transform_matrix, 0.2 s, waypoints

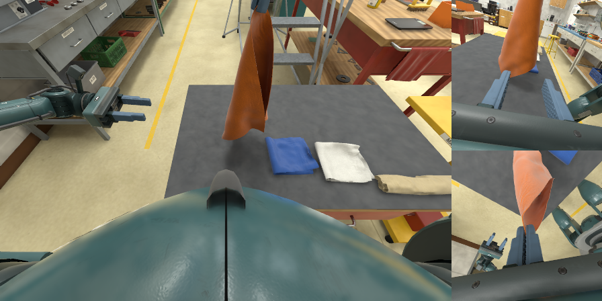R 483 -60 1210, -11 23 -97, -69 -72 -9, 2. L 458 224 993, 0 -100 -10, -100 0 0, 49. Base. Head 0 54. Camera 102 0 1299, 58 0 -81, 0 -100 0
right matrix: 0.713 -0.693 -0.110 0.483 -0.659 -0.715 0.234 -0.060 -0.240 -0.094 -0.966 1.210; gripper: 0.002
left matrix: 0.001 -1.000 0.004 0.458 -0.098 -0.004 -0.995 0.224 0.995 0.000 -0.098 0.993; gripper: 0.049
base: 0.000 0.000 0.000
head: 0.001 0.950

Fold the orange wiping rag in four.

right matrix: 0.603 -0.788 -0.123 0.481 -0.752 -0.614 0.241 -0.058 -0.266 -0.053 -0.963 1.211; gripper: 0.000
